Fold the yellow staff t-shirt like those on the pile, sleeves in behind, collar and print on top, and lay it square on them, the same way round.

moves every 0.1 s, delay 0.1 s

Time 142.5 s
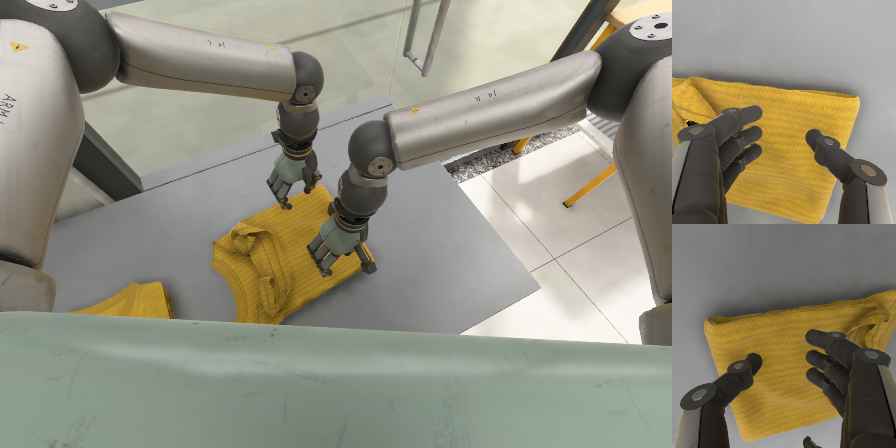C562 R503655314484598492416482449045t500468645i523530647m500530647r477531647e579550322 L478655355487599494585514551045t500532645i523470647m500470647r477469647e429546329 E503562

R527505516502500497500 L528505516501501499500
R524506514 L525506513
R520505511501500498500 L521505511
R516504509501501498500 L517504508501500499500
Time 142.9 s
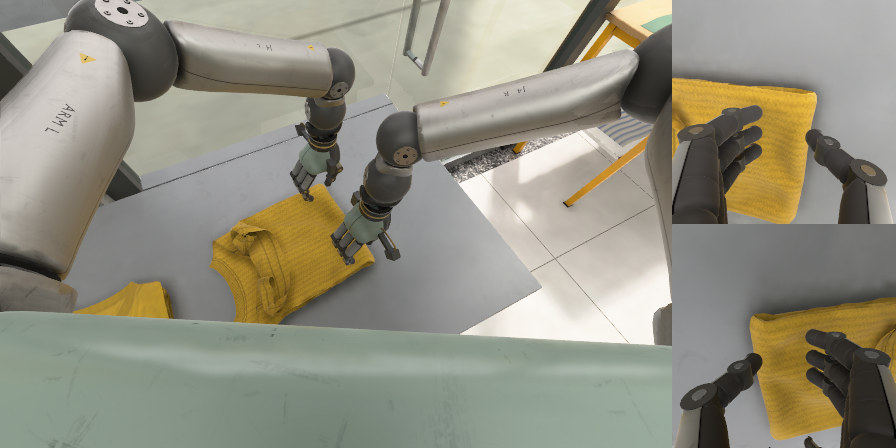C562 R515657321487599494415486449045t500468645i523530647m500530647r477531647e587549319 L490657362488599494585513551045t500532645i523470647m500470647r477469647e444550330 E503562

R511503506 L511503505
R506502503 L506501503
R502500501 L502499501
hold
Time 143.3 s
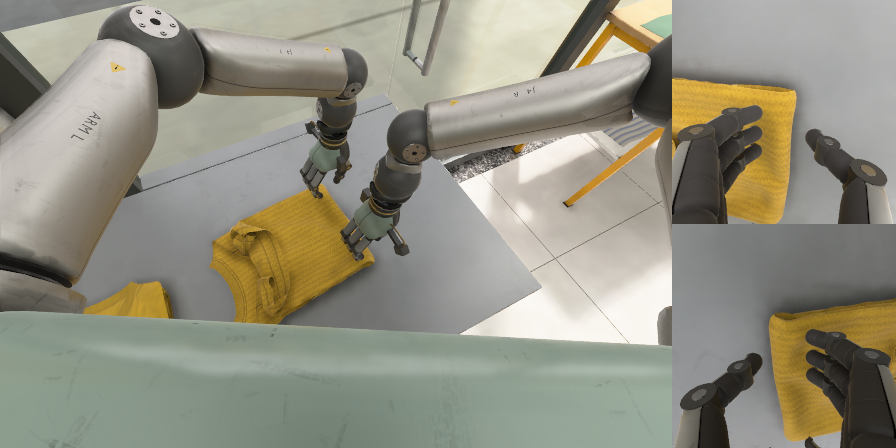C562 R519659323488599494415487450045t500468645i523530647m500530647r477531647e590549318 L494659365489599494585512551045t500532645i523470647m500470647r477469647e450552329 E503562

L499499499
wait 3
L498499499
R498500499
L498499499
